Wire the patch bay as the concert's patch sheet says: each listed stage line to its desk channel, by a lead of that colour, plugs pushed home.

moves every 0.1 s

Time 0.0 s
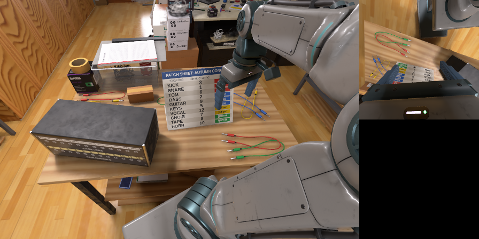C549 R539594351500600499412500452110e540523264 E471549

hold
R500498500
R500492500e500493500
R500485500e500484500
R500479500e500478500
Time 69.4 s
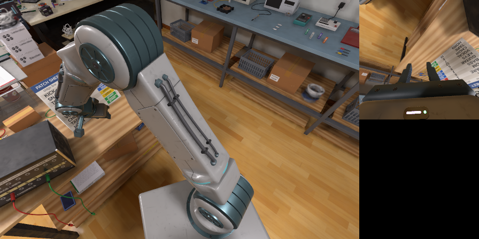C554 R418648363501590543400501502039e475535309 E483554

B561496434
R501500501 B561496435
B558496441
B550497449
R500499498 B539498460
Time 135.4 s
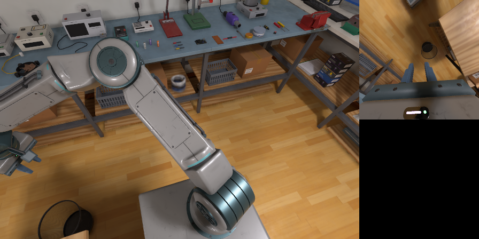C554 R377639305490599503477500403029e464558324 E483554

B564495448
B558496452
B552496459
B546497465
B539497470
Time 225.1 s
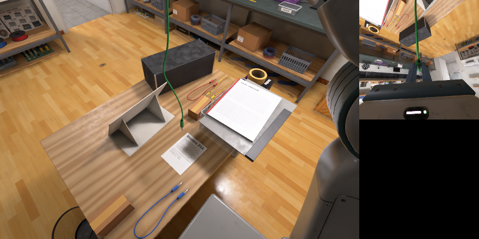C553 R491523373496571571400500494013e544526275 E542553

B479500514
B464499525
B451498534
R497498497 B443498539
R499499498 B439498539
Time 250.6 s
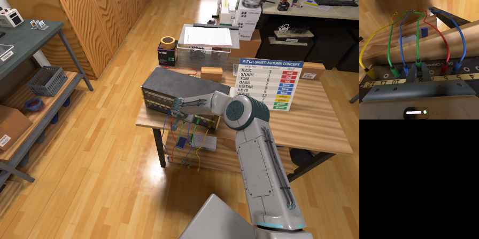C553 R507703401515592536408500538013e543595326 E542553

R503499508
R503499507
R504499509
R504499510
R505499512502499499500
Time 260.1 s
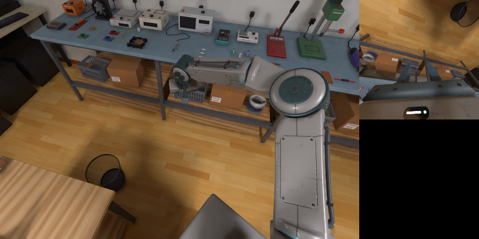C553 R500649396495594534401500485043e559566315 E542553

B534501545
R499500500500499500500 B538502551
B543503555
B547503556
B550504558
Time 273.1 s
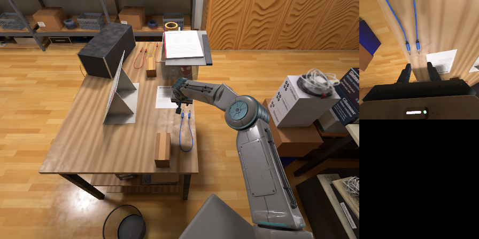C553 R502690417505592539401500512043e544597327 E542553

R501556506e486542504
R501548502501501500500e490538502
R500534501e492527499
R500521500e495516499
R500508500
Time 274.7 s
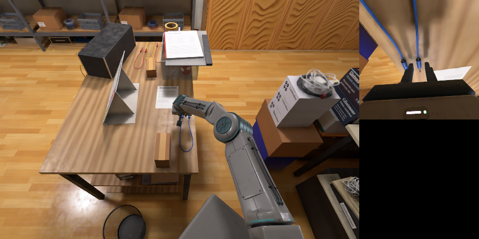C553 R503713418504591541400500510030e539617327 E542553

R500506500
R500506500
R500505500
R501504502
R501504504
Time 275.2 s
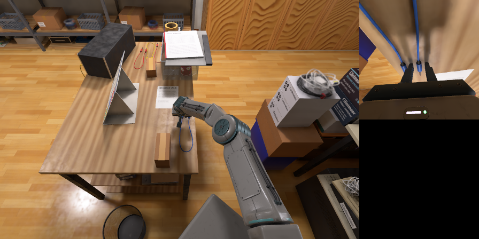C553 R503716418504591541400500510030e538620327 E542553

R500504505
R500504505
R500500500 B500500500
hold
hold
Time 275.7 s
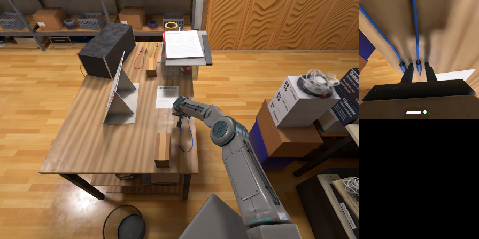C553 R503717419504591540400500510030e537621327 E542553

hold
hold
hold
R500501500
R500502500500500500471
hold
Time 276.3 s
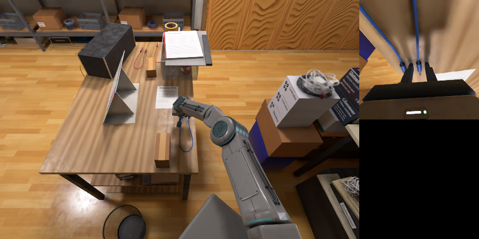C553 R503717419504591541400500510024e537621327 E542553

hold
hold
R499501500
R499493499
R499482499
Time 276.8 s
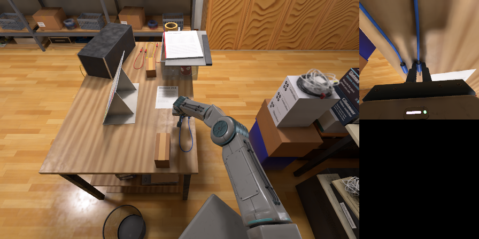C553 R503716418504591540400500510013e537620327 E542553

R501465499
R502454497
R501449498
R500449499e511466499
R499449501
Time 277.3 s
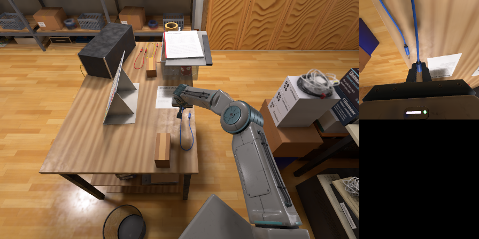C553 R503694418504591541400500510013e543601327 E542553

R499449502
R500449501
R500449500
R500449500
R500453500e504479494
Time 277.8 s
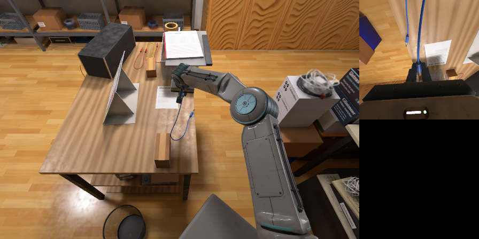C553 R503667419504591541400500510013e545586324 E542553

R500470500
R501489500
hold
hold
hold
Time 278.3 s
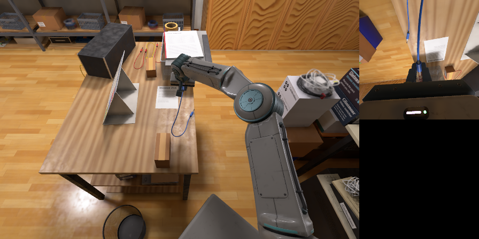C553 R503659419504591540400500510013e546583323 E542553

hold
hold
hold
R501496501
R501492502
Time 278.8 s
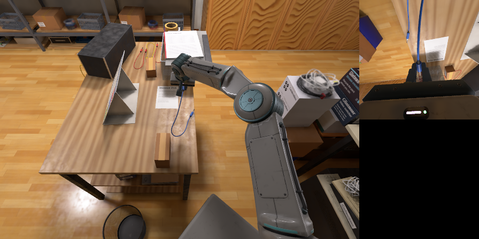C553 R503658419504591540400500510013e546583323 E542553

R502485503
R503479504501500500500
R505473504
R506469502501501500500
R508466499501501500500
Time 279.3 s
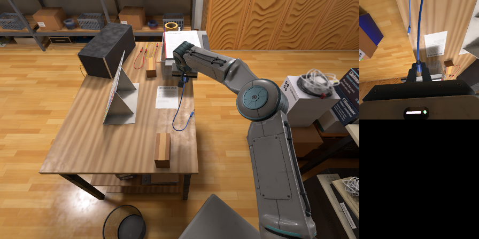C553 R505645421504591542401500511013e546578322 E542553

R508465496501501500500
R510460496e510481490
R511453496502501500500e510480491
R512446497
R513441496502501499500
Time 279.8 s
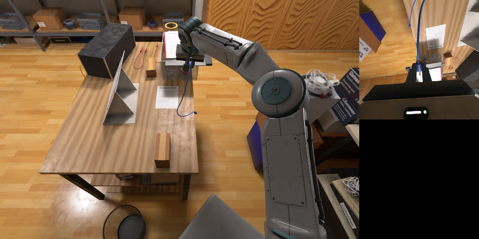C553 R510624419505590544401499512013e550567317 E542553

R515439492502501499500
R518439488503501500500
R522440487503501500500
R525442487503501499500e513476481
R527447489503502499500e513479482
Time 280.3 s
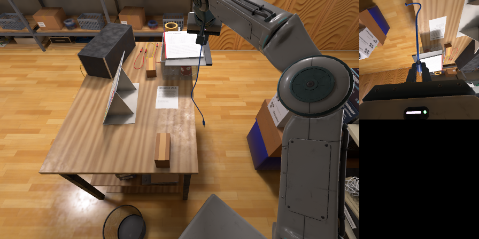C553 R521590413507587549401500514013e555553307 E542553

R529451491504501499500e513481482
R532454492505501500500e513483482
R536457492505501499500e515484482
R540459490505502499500
R543461487505502499500
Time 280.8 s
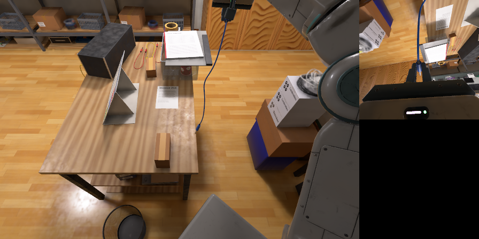C553 R540567408509582556401500516013e563543297 E542553

R545465483506501499500
R544469482506501499500
R543475485505502499500
R539480490505501499500
R536485495504501499500e517496484
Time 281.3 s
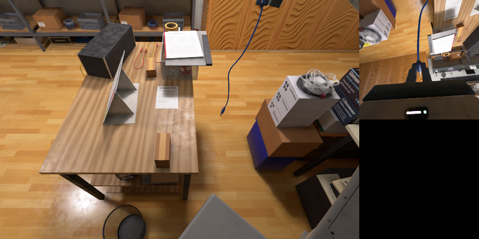C553 R562553401512576564402500518013e573534282 E542553

R534486495504501499500e515498488
R531488492504501499500
R527490488503501500500
R523490485503501500500
R520492486
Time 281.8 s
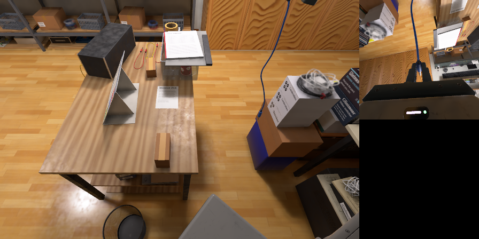C553 R577547396514571569402499520013e579531273 E542553

R514495490501500499500
R508497494
hold
hold
R501500500
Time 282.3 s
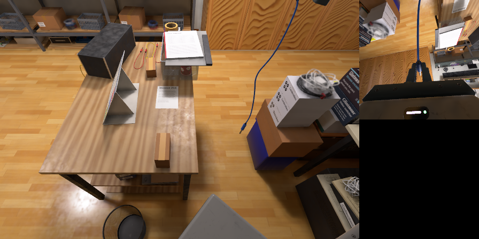C553 R580546393514571569402500520013e581530269 E542553

hold
hold
hold
hold
hold
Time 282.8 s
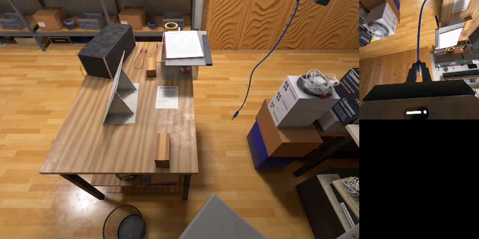C553 R580546393514571569402500520013e581530269 E542553

hold
hold
B497500497
B490500491
R499499499501500500500 B480500482
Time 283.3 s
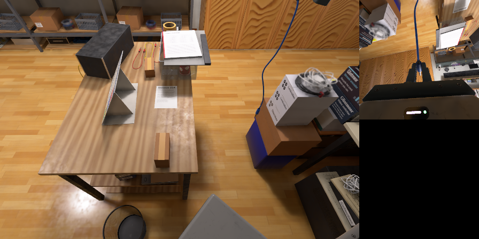C553 R580546393514571569402500520013e581530270 E542553

B470501474
R500498497 B461501466
B453502460
B446502454
B439503447
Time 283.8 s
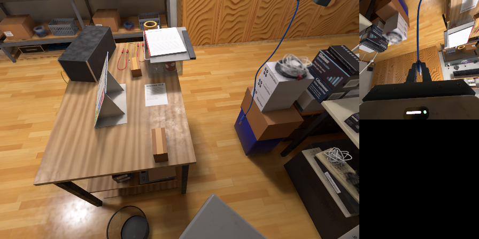C553 R580546393514570570402500520013e582530272 E542553

R500500499 B435503443
B432504439
B430504437
B429504436
B429504438
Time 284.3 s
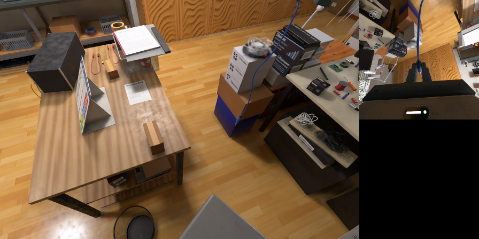C553 R581546393514570570402500520013e582530273 E542553

B431504439
R500500500 B435504442
B440503447
B446503453
R499500501 B453502459
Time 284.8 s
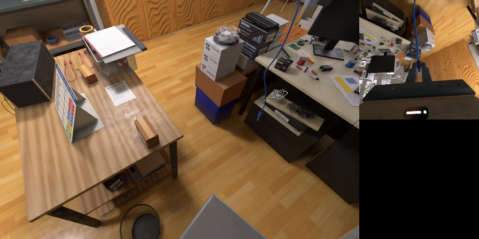C553 R581546393514570570402500520013e582530271 E542553

B461502465
B470501474
R500501501 B479501482
R499501501 B489501491
B495501496
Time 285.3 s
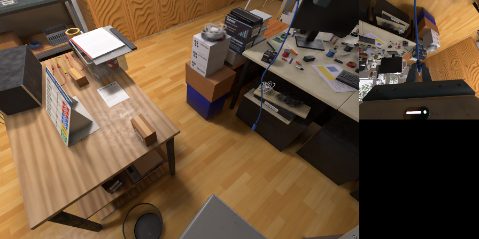C553 R580546393514570570402500520013e581530269 E542553

B494501496
B488501492
B480501487
B473501486
B466501485
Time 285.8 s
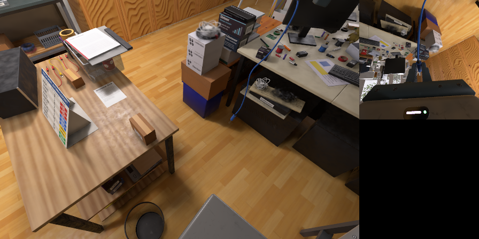C553 R580546393514571570402500520013e581530270 E542553

B460501484
R499499499 B454501480
R500499499 B449501477
B445501473
B440502470
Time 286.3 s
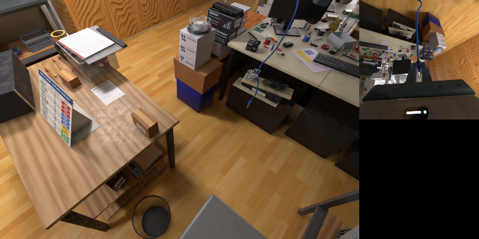C553 R580546393514570570402500520013e581530269 E542553

B436502468
R500499499 B432502467
B430502466
B428502463
B426502462
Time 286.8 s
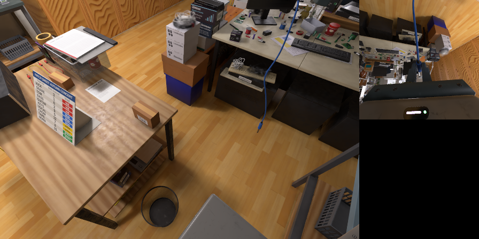C553 R580546393514570570402500520013e582530272 E542553

R500500499 B425502461
B425503460
B426503460
B427503462
B429502465
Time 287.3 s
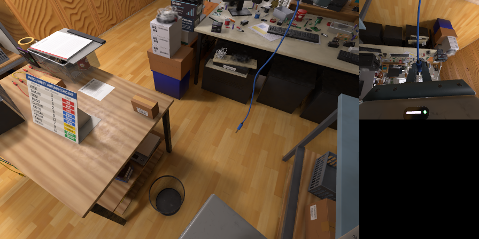C553 R580546393514570570402500520013e582530272 E542553

B431502465
B435502466
B438502466
B443502470
B447502473
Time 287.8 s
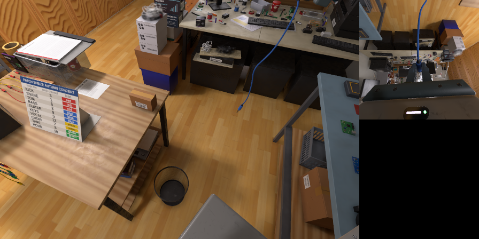C553 R580546393514570570402500520013e582530271 E542553

B453501476
B458501480
R500500501 B465501483
R499500501 B471501485
R500500501 B478500490
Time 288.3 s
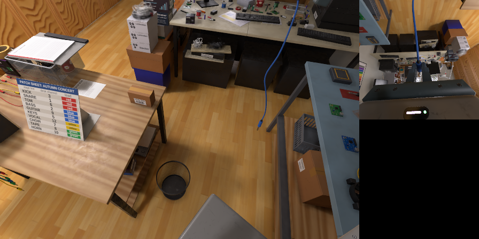C553 R580546393514570570402500520013e581530270 E542553

B484500494
B491500496
hold
B497500496
B493500493
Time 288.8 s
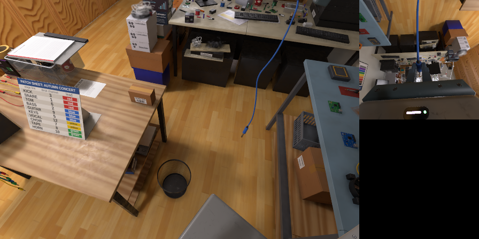C553 R580546393514571569402500520013e580530269 E542553

B487500490
B483500488
B479500487
B474501484
B470501482
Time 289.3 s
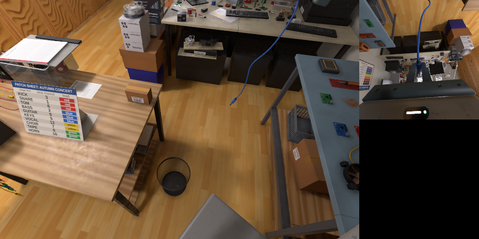C553 R580546393514571569402500520013e581530270 E542553

B466501481
B462501480
R500500500 B458501475
B455501471
B451501469
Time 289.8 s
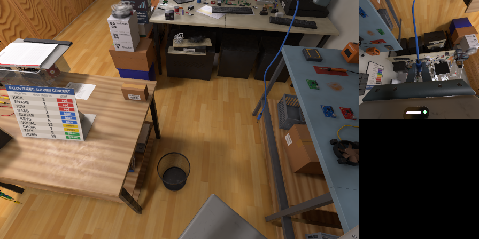C553 R580546393514570570402500520013e582530271 E542553

B447502466
R500500499 B444502464
B441502463
B439502462
B436502459
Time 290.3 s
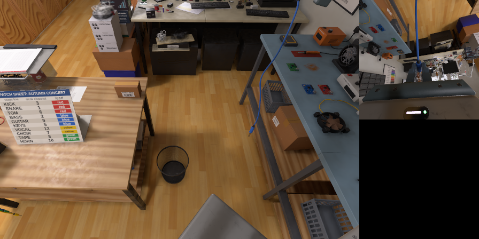C553 R580546393514570570402500520013e582530272 E542553

B433503457
B431503455
B429503454
B428503455
B426503453
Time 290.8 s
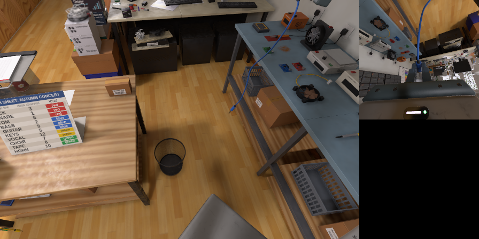C553 R580546393514570570402500520013e582530272 E542553

B425504452
B423504451
B423504451
B422504452
B422504451
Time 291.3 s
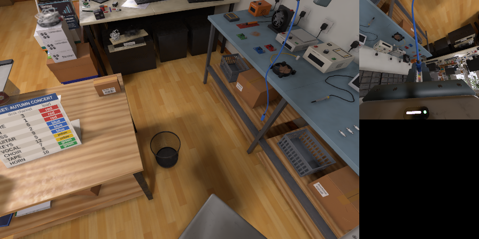C553 R580546393514570570402500520013e582530273 E542553

B422504452
B423504452
B423504452
B424504453
B425504454
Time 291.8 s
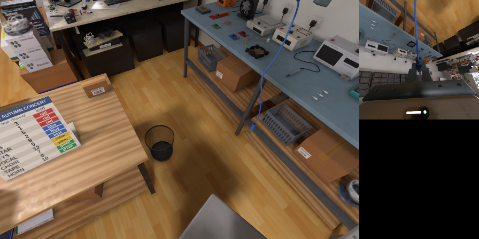C553 R581546393514570570402500520013e582530273 E542553

B427503455
B428503457
B430503458
B432503458
B434503460
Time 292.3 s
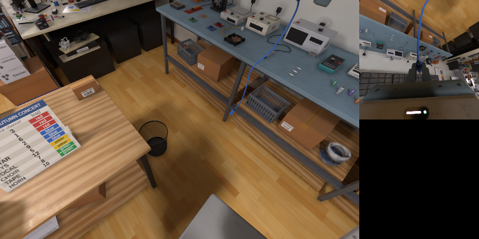C553 R581546393514570570402500520013e581530269 E542553

B436503462
B439502464
B442502466
B446502467
R500500500 B449502469
